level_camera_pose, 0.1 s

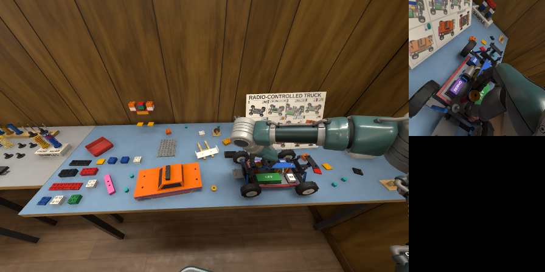R 222 458 336, 3 100 1, 99 -3 15, 30, tips 16 24 124, 23 69 125, 7 69 125, -10 42 59, -22 41 53. Base. Camera 1392, 0 68 74, 100 0 0
R556614334503600501599497515030t500500500i500500500m500500500r500500500l500500500 B500500500

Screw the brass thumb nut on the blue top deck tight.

R556614334502600502583497556030t500501500i501501500m499501500r500499505l501500505
